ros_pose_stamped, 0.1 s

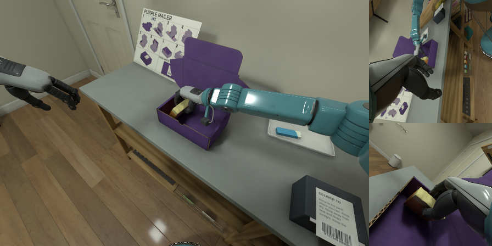R 629 11 866, 29 33 -90, 60 67 44, 25, tips 15 25 124, 21 65 125, 4 66 125. L 476 329 1010, 23 3 -97, -14 99 0, 50, tips 15 -15 124, 21 -79 126, 4 -80 125. Base. Head 0 49. Camera 182 0 1274, 66 0 -75, 0 -100 0
right_pose: {position: {x: 0.6288, y: 0.0112, z: 0.8663}, orientation: {x: 0.347, y: 0.911, z: 0.210, w: 0.081}}
right_gripper: {position: 0.0253}
right_thumb: {thumb_x: 0.0153, thumb_y: 0.0251, thumb_z: 0.1241}
right_index: {index_x: 0.0214, index_y: 0.0652, index_z: 0.1249}
right_middle: {middle_x: 0.0038, middle_y: 0.0657, middle_z: 0.1252}
left_pose: {position: {x: 0.4760, y: 0.3294, z: 1.0097}, orientation: {x: -0.069, y: 0.991, z: 0.008, w: 0.116}}
left_gripper: {position: 0.0499}
left_thumb: {thumb_x: 0.0153, thumb_y: -0.0147, thumb_z: 0.1242}
left_index: {index_x: 0.0212, index_y: -0.0794, index_z: 0.1255}
left_middle: {middle_x: 0.0041, middle_y: -0.0797, middle_z: 0.1254}
base: {forward: 0.0000, left: 0.0000, turn_left: 0.000}
head: {pan: 0.000, tilt: 0.849}

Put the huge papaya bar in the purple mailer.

right_pose: {position: {x: 0.6267, y: 0.0075, z: 0.8638}, orientation: {x: 0.347, y: 0.911, z: 0.209, w: 0.081}}
right_gripper: {position: 0.0246}
right_thumb: {thumb_x: 0.0153, thumb_y: 0.0261, thumb_z: 0.1240}
right_index: {index_x: 0.0212, index_y: 0.0659, index_z: 0.1251}
right_middle: {middle_x: 0.0035, middle_y: 0.0658, middle_z: 0.1252}
left_pose: {position: {x: 0.4758, y: 0.3295, z: 1.0096}, orientation: {x: -0.069, y: 0.991, z: 0.008, w: 0.116}}
left_gripper: {position: 0.0496}
left_thumb: {thumb_x: 0.0153, thumb_y: -0.0146, thumb_z: 0.1242}
left_index: {index_x: 0.0212, index_y: -0.0787, index_z: 0.1255}
left_middle: {middle_x: 0.0041, middle_y: -0.0799, middle_z: 0.1254}
base: {forward: 0.0000, left: 0.0002, turn_left: 0.000}
